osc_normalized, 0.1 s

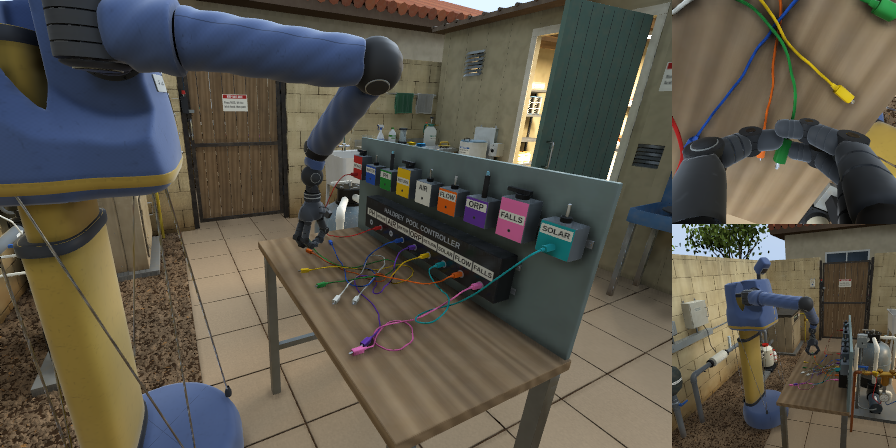R 583 41 55, 0 0 -100, -87 -49 0, 0, tips 0 -12 156, 15 -1 155, -15 14 160. Base. Camera 278 -1074 550, 31 89 -33, 94 -33 2

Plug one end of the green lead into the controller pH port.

[-0.033, -0.017, -0.077, 0.001, 0.000, 0.143, 1.00, 0.000, 0.000, 0.000, 0.000, 0.000, 0.000, 0.000, 0.000, 0.000, 0.000, 0.000, 0.000]
